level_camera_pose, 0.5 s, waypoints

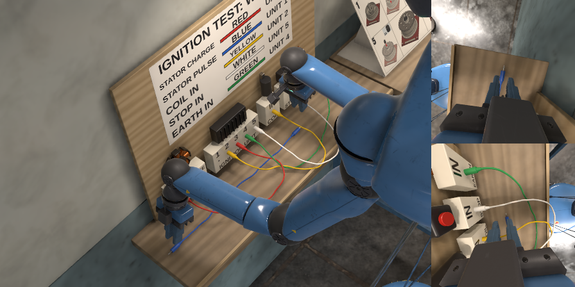R 74 1425 1359, 6 98 20, 74 9 -66, 18. L -299 1480 962, -18 96 -20, -73 0 68, 18. Base. Camera 2397, -9 75 65, 99 12 0
R518856590506598520574509434018 L425870491482596480427500568018 B500500500

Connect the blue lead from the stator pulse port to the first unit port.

R519872589511596527574511434018 L425876491481596480427500568018
